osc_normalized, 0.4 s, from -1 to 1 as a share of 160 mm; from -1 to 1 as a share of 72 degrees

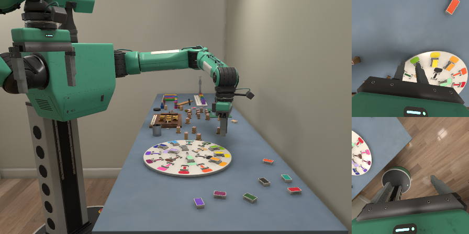R 451 -362 310, 0 0 -100, 0 -100 0, 110. L 664 189 75, 0 0 -100, 25 -97 0, 30. Base. Camera 1021 -722 387, -51 82 -25, 85 53 -1

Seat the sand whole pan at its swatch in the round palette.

[0.000, 0.000, 0.000, 0.000, 0.000, 0.000, -1.00, -0.157, 0.654, -0.003, 0.002, 0.002, -0.171, 0.46, 0.000, 0.000, 0.000]
